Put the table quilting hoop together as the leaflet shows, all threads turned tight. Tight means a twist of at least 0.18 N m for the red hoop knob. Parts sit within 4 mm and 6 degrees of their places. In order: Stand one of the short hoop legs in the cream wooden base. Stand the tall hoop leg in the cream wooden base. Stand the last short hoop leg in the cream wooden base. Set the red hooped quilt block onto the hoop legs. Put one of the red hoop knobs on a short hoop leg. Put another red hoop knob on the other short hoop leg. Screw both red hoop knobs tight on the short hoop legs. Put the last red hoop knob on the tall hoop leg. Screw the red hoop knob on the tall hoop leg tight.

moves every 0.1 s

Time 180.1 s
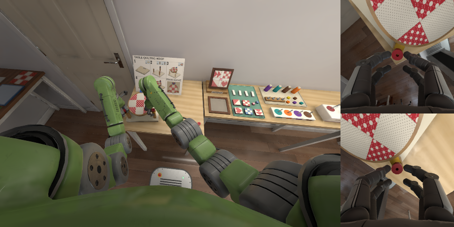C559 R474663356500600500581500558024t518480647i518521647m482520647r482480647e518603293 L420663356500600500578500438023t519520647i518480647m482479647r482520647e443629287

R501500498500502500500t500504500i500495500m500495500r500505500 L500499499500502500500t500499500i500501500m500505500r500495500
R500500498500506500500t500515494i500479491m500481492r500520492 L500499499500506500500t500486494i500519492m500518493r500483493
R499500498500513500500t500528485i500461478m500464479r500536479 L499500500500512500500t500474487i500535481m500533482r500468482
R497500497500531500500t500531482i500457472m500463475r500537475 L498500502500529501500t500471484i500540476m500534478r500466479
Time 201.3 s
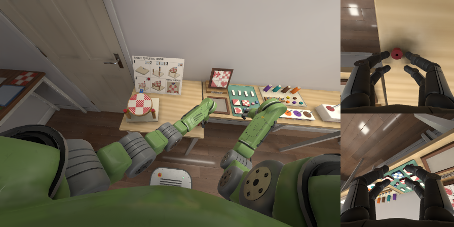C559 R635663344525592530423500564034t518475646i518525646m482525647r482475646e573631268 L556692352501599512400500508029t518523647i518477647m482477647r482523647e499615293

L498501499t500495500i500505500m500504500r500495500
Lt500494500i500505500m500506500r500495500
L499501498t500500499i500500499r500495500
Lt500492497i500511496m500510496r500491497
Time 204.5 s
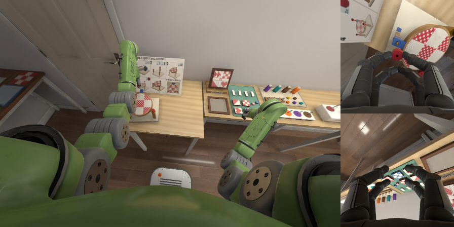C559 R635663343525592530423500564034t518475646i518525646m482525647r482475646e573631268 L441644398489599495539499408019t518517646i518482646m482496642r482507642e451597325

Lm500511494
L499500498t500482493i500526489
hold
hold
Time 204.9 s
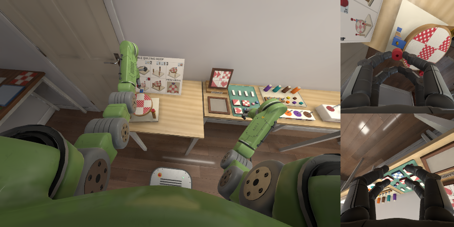C559 R635663343525592530423500564034t518475646i518525646m482525647r482475646e573631268 L440645398489599495538500408019t518517647i518482646m482496642r482507642e450597325

hold
Lt500484493i500524490m500509495r500490495
Lt500485494i500522491m500508496r500491496
L501499498m500507497r500492497
Li500521492
Lt500486494
Lm500507497r500493497
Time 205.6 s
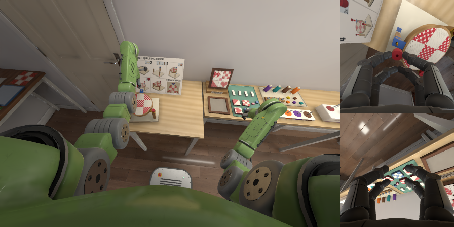C559 R635663343525592530423500564034t518475646i518525646m482525647r482475646e573631268 L441645398489599495538500408019t518517647i518482647m482495642r482507643e451597325

Lt500487495i500520492m500506497r500494497
L500499498500499500500i500519493
L502502498500494500500m500505497r500495497
L505505499500489501500t500488495m500505498
L506509499500488501500
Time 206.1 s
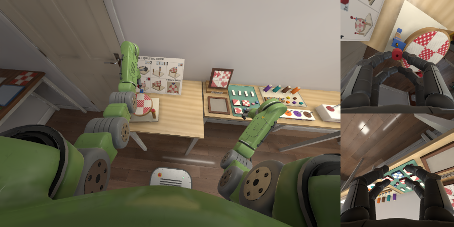C559 R635663343525592530423500564034t518475646i518525646m482525647r482475646e573631268 L442646398489599494545500411019t518517647i518481647m482495642r482507643e451597325

L505512499500490501500t500487495i500520492m500506497r500493497
L503512498500494500500t500485494i500522491m500508496r500492496
L501509499501497500500
L500506498
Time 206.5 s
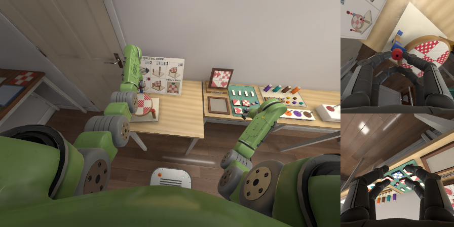C559 R635663343525592530423500564034t518475646i518525646m482525647r482475646e573631268 L443651399489599493554500416019t518517647i518482647m482495642r482507642e452597325

L499505498
L499505498
L499504498
L499505498
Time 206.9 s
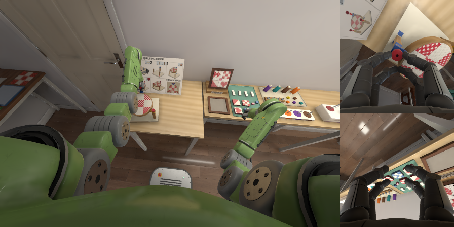C559 R635663343525592530423500564034t518475646i518525646m482525647r482475646e573631268 L443653399489599494554501416019t518517647i518482646m482495642r482507642e452598326

L499505497
L499505497t500484494i500523491m500509496r500491496
hold
hold
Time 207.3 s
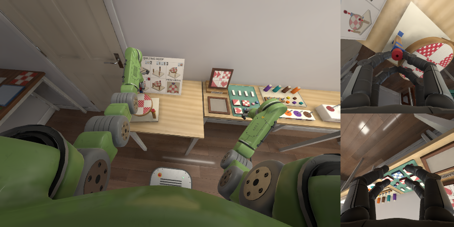C559 R635663343525592530423500564034t518475646i518525646m482525647r482475646e573631268 L443654399489599494554501416019t518517647i518482646m482496642r482507642e452598325

hold
L498501499500511500500t500485494i500522491m500507496r500492496
L498501501500524500500
L497501503500541498500t500486494i500520492m500506497r500493497
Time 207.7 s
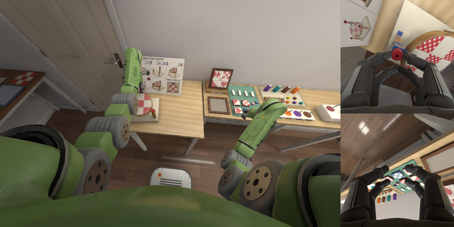C559 R635663343525592530423500564034t518475646i518525646m482525647r482475646e573631268 L443654400488599496534501406019t518517647i518482646m482496642r482507642e452599325

L497501505500553497500
L498501506500559496500t500485494i500522492m500508497r500492497
L500501507499561495500i500523491m500509496r500491496
L501501507498562495500
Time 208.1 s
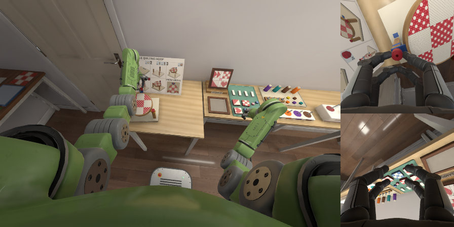C559 R635663344525592530423500564034t518475646i518525646m482525647r482475646e573631268 L443654403495600503453500412019t518517647i518482647m482496642r482507643e450600324

L503501506497561496500
L505501505497560498500
L507501503498560499500t500486494i500521491m500507496r500492496
L508501501499560499500
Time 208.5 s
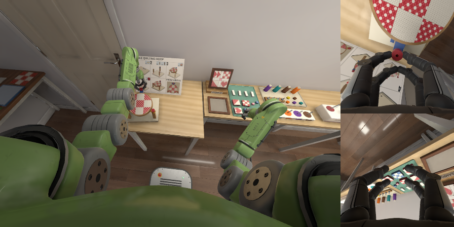C559 R635663343525592530423500564034t518475646i518525646m482525647r482475646e573631268 L445655405500600500402500479019t519517647i518482646m482496642r482507643e449594327

L509500499500561500500
L509500497501560500500
L508501495501560500500t500483493i500524490m500510495r500489495
L507500494501560501500t500482492i500525489m500511494r500488494
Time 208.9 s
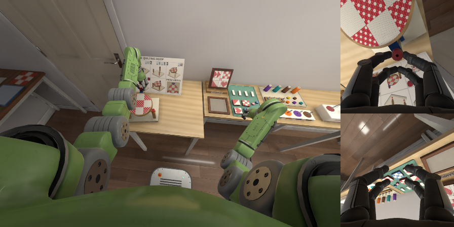C559 R635663343525592530423500564034t518475646i518525646m482525647r482475646e573631268 L449655405500600500420500561019t519517647i518482646m482495642r482507643e451593327

L506500492501560501500i500526489m500512494
L505501491500560500500
Re501501501 L503501490500560500500i500525489m500511494e502499494
L500500489500560500500
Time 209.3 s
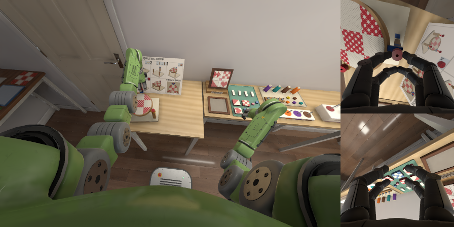C559 R635663343525592530423500564034t518475646i518525646m482525647r482475646e573632268 L451655402500600500494500600019t519517646i518482646m482496642r482507642e452595324

L499500489500560500500
L496500490501560500500
L495500490501561500500
L493501491500560501500
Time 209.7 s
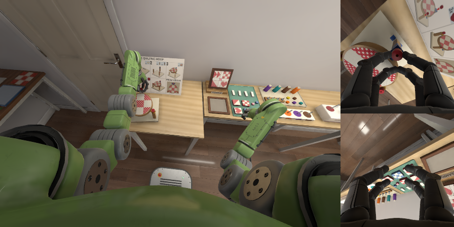C559 R635663343525592530423500564034t518475646i518525646m482525647r482475646e573632268 L450655398500600501573499569019t519517646i518482646m482496642r482507642e452596320

L492500493500560501500
L491500495500560500500
L491500497500561500500
L491500499500560500500
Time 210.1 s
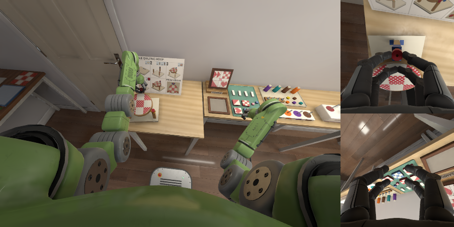C559 R635663343525592530423500564034t518475646i518525646m482525647r482475646e573632268 L446655397500600500599500490019t519517646i518482646m482496642r482507642e450593319

L491500500500556500500
L494500500500536500500
L497500499500515500500
hold
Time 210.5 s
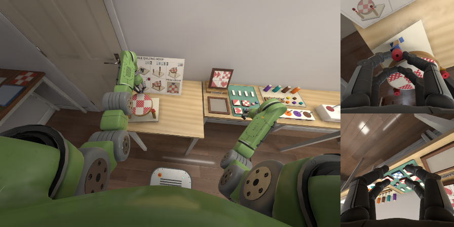C559 R635663343525592530423500564034t518475646i518525646m482525647r482475646e573632268 L444655397500600500586500449019t519517646i518482646m482496642r482507642e449591319

Li501526489m500512494r500488494
L500500499500499500500t500486495i501520493m500509496r500491496
L500500499498499501500t500495499i500507498m500503499r500497499
L501499499497499502500t500501500i500499500m500499500r500501500
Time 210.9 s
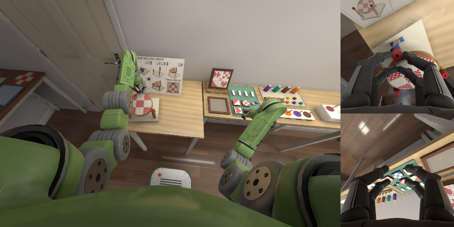C559 R635663343525592530423500564034t518475646i518525646m482525647r482475646e573632268 L444655397499600499586500450020t519518647i518481647m482495642r482507643e449590320

L501499499499498501500t500501500i500499500m500499500r500501500
L500499498502497499500t500502500i500499500m500498500r500502500
L500498497502491499500t500502500i500498500m500498500r500502500
L502496497502481499500t500505500i500495500m500492501r500508501
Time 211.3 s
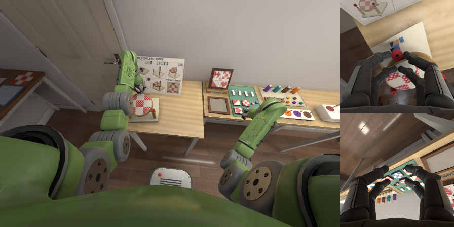C559 R635663343525592530423500564034t518475646i518525646m482525647r482475646e573632268 L445655397500600500591500458025t519520647i518479647m482493643r482510643e449591319

L505496497501464499500m500488502r500510502
L507498498500449500500t500503500i500498500m500487503r500511503
L508499499500442500500m500490503
L508499501500440499500i500501500m500494502r500505502
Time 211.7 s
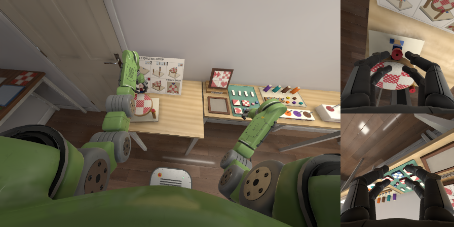C559 R635663343525592530423500564034t518475646i518525646m482525647r482475646e573632268 L448654397500600501596500528032t519524647i518476647m482480646r482521646e451594319

L507499503500440499500m500496501r500503501
L507499505500440500500
L505500505500440500500
L504499506500439499500
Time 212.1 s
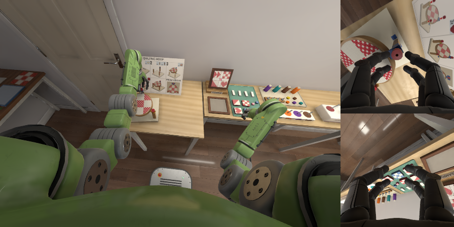C559 R635663343525592530423500564034t518475646i518525646m482525647r482475646e573632268 L450654399500600501541500591031t519524647i518476647m482477646r482523647e452596321

L502499507500440499500
L500499508500440499500
L497499508500440500500
L495499507500440500500
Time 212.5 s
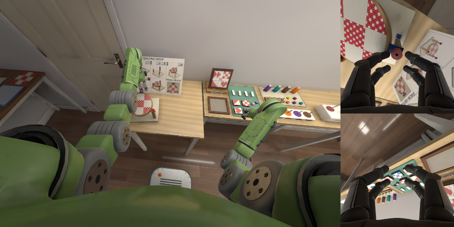C559 R635663343525592530423500564034t518475646i518525646m482525647r482475646e573632268 L450654403500600500457500590031t519524647i518476647m482477646r482523647e452595325

L494499505500440500500
L492499504500440499500
L491498503500439499500
L491499501500439500500
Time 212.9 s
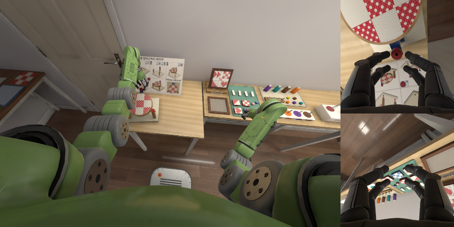C559 R635663343525592530423500564034t518475646i518525646m482525647r482475646e573632268 L447654405500600500403500526031t519524647i518476647m482477646r482523647e451593327

L491499499500440500500
L490499497500440500500
L491499494500440499500
L492499493500440499500
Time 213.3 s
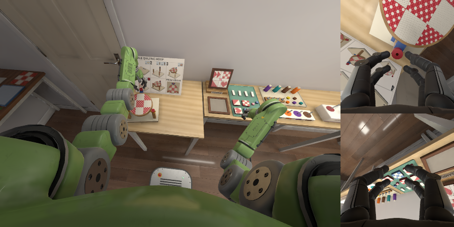C559 R635663343525592530423500564034t518475646i518525646m482525647r482475646e573632268 L444654404500600500418501443031t519524647i518476647m482477646r482523647e449594327

L493499491500440500500
L494499491500440500500
L496500489500440500500
L498500489500440500500
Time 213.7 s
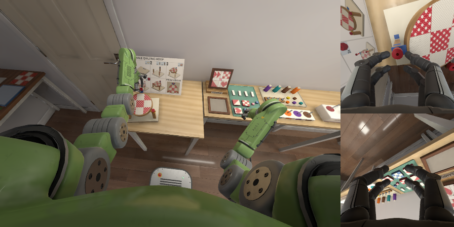C559 R635663343525592530423500564034t518475646i518525646m482525647r482475646e573632268 L442654401500600501490501401031t519524647i518476647m482477646r482523647e448599324

L501502489499441503500
L503502491498445505500
L503501494498464504500
L502500497499484502500
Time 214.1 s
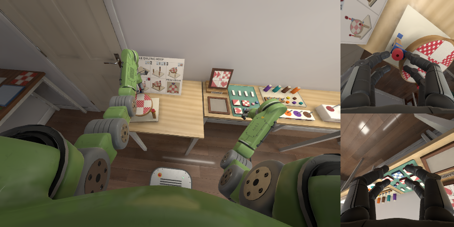C559 R635663343525592530423500564034t518475646i518525646m482525647r482475646e573632268 L443655399495600497551500414031t519524647i518476647m482477646r482523647e450601323

hold
L499499498
hold
hold
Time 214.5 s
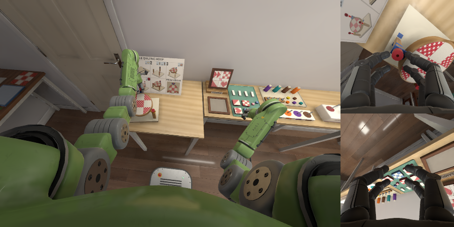C559 R635663343525592530423500564034t518475646i518525646m482525647r482475646e573632268 L443655398495600497552500415031t519524647i518476647m482477646r482523647e450601323

L499500498502501497500t500496500i500503500m500502501r500497500
L499501497504501494500t500494500i500505500m500504501r500495500
Lt500494500i500505500m500505500r500495500
L499499498501502498500t500495500i500506500m500506500r500495500
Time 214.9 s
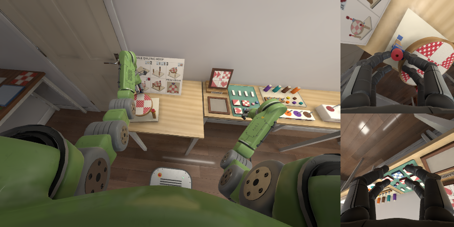C559 R635663343525592530423500564034t518475646i518525646m482525647r482475646e573632268 L443656398500600500551500414023t519519647i518480647m482480647r482519647e448604321

L499499500500506500500t500493498i500510497m500510497r500491497
L498500501500512500500t500480491i500529486m500527487r500473487
L498500503500529500500t500470483i500541475m500538476r500463476
L498499505500546500500t499475487i500534481m500524485r500476486
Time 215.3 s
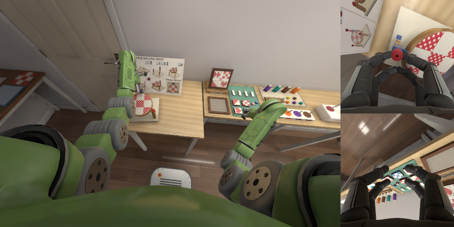C559 R635663343525592530423500564034t518475646i518525646m482525647r482475646e573632268 L442656400500600500523500403018t519516646i518482646m482495641r482505641e448602322

L499499507501555500500t499480490i500529485m500515492r500486492
L500499507501556500500t499482492i500527487m500513494r500488494
L502499507501556501500t500483492i500526488m500512494r500489495
L504499506500556501500
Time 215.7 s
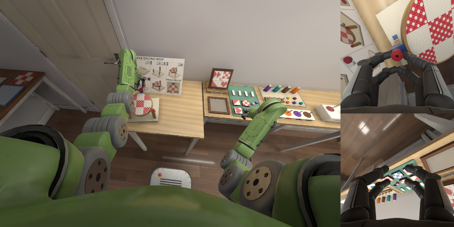C559 R635663343525592530423500564034t518475646i518525646m482525647r482475646e573632268 L442656403500600501446500416019t518517646i518482646m482494642r482505641e448598325

L506499505500557500500m500512494
L507499504500557500500m500511494
L508499502501556500500
L508499500501556500500
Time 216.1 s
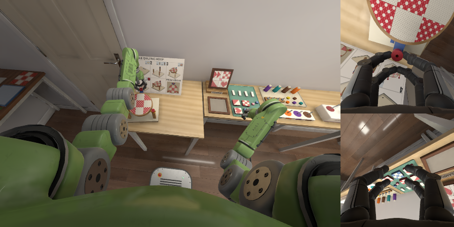C559 R635663343525592530423500564034t518475646i518525646m482525647r482475646e573632268 L445656405500600500402500481019t518517646i518482646m482494642r482505642e449593327

L508499498501557500500
L508499496500557501500
L508499495500557501500
L507499494500556500500
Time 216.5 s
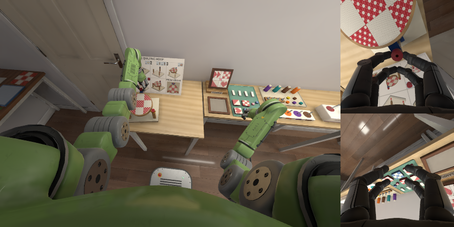C559 R635663343525592530423500564034t518475646i518525646m482525647r482475646e573632268 L449656404500600500419500559019t518517646i518482646m482494642r482505642e451593327

L506499492500556500500
L505499491501557500500
L503499490501557500500
L501499489500557500500
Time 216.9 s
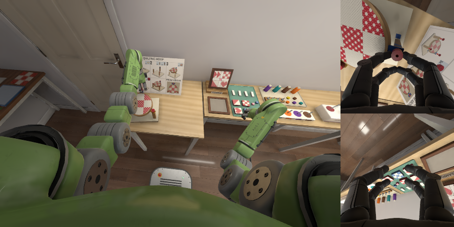C559 R635663343525592530423500564034t518475646i518525646m482525647r482475646e573632268 L451656401500600501487499599019t518517646i518482646m482494642r482505642e452596324

L499499489500557501500
L498499490500557501500
L496499491500557500500
L494499491500556500500
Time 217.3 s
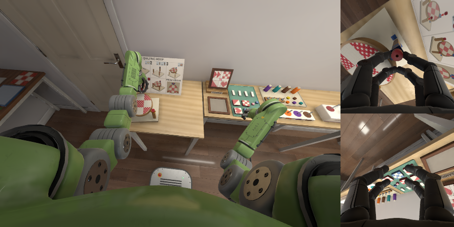C559 R635663343525592530423500564034t518475646i518525646m482525647r482475646e573632268 L450656398500600500563500578019t518517646i518482646m482494642r482505642e452597320

L493499492500557500500
L492499494500557500500
L492499496501556500500
L491499497501556500500
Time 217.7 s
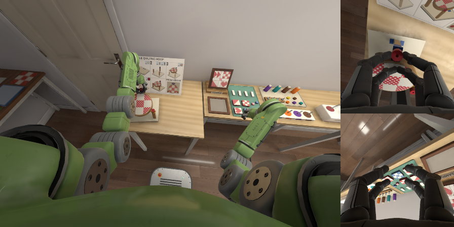C559 R635663343525592530423500564034t518475646i518525646m482525647r482475646e573632268 L447656396500600501600500508019t518517646i518482646m482494642r482505642e451596318

L491499499500557501500
L492499501500553501500
L495499501500534500500
hold
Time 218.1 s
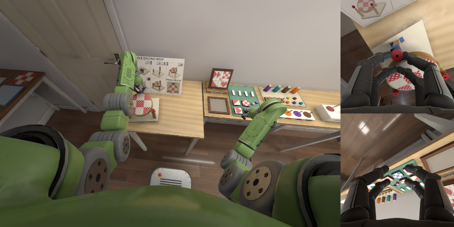C559 R635663343525592530423500564034t518475646i518525646m482525647r482475646e573632268 L444656397500600500586500450019t518517646i518482646m482494642r482505642e449592319

hold
L500499498501500500500
hold
hold
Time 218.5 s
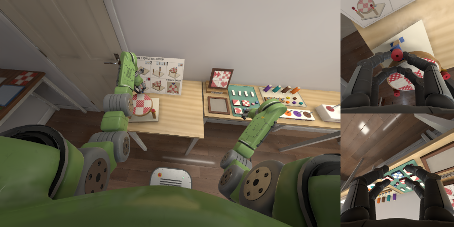C559 R635663343525592530423500564034t518475646i518525646m482525647r482475646e573632268 L444656397500600501586500449019t518517646i518482646m482494642r482505642e449593319

L500498499496500502500t500486495i499520492m500509496r500491496
L500497500493499504500t500495499i500507498m500503499r500497499
L501497500496499502500t500501500i500499500m500499500r500501500
L501497498501497499500m500499500r500501500
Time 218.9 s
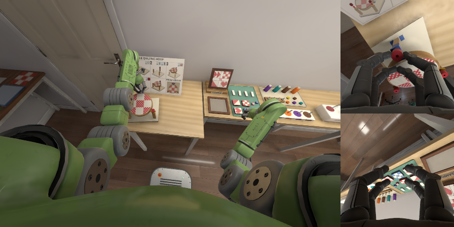C559 R635663343525592530423500564034t518475646i518525646m482525647r482475646e573632268 L444656397497600495587500450022t518518647i518480647m482493642r482507642e450588322

L500497496505491498500t500502500i500498500m500498500r500502500
L501497495505481498500t500502500i500498500m500498500r500502500
L504497496503464498500t500505500i500496500m500493501r500507501
L507497498501449499500m500489503r500511503
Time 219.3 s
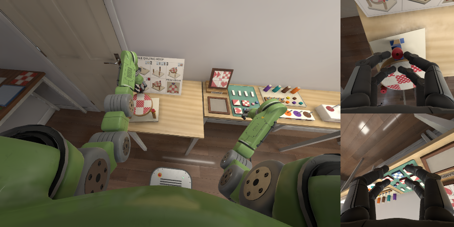C559 R635663343525592530423500564034t518475646i518525646m482525647r482475646e573632268 L446655396500600500599500487029t518522647i518477647m482489643r482511643e450593319

L509498500500442500500t500502500i500498500m500488503r500512503
L509499501500440500500m500491503r500509503
L508499503500440500500i500501500m500494502r500506502
L507499504500440499500
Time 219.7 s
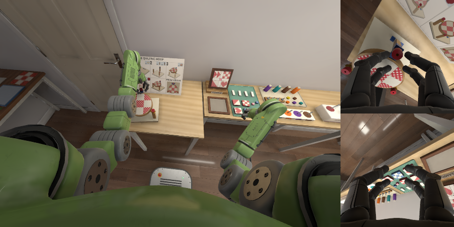C559 R635663343525592530423500564034t518475646i518525646m482525647r482475646e573632268 L449654397500600500575500566031t518523647i518476647m482478646r482521646e451596319

L505499505500439499500r500502501
L503499506500439500500m500499500
L502499508500440500500r500501500
L500499508500440500500
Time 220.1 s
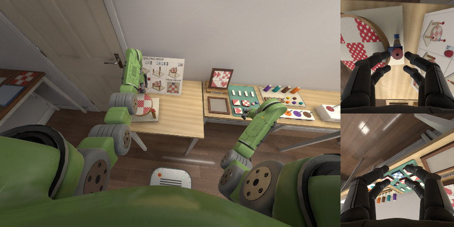C559 R635663343525592530423500564034t518475646i518525646m482525647r482475646e573632268 L451654401500600500498500600030t518523647i518477647m482477647r482523647e452596323

L498500507500440499500
L496499507500440499500
L493499506500439500500
L492498504500439500500
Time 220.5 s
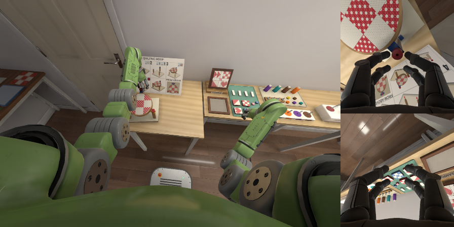C559 R635663343525592530423500564034t518475646i518525646m482525647r482475646e573632268 L449654404500600500422500563030t518523647i518477647m482477647r482523646e451594326

L491499502500440500500
L491499501500440500500
L490499499500439500500
L490499497501440500500
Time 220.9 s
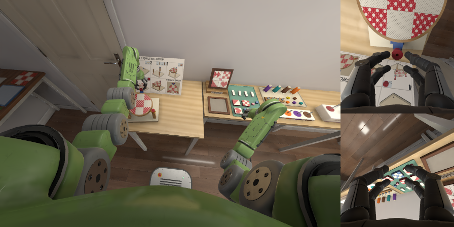C559 R635663343525592530423500564034t518475646i518525646m482525647r482475646e573632268 L445654405500600500402500482030t518523647i518477647m482477647r482523646e450593327

L491499495501440499500
L492499493500439499500
L493499491499440499500
L495499490500440500500
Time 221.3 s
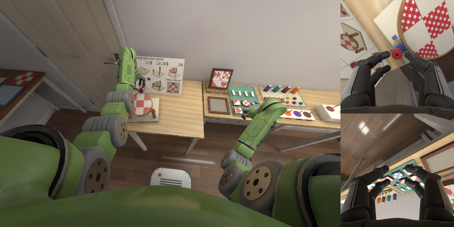C559 R635663343525592530423500564034t518475646i518525646m482525647r482475646e573632268 L442654403500600500450501413030t518523647i518477647m482477646r482523646e448597326

L497500489500440500500
L499501489500440500500
L501501489499440503500
L503502490498445505500
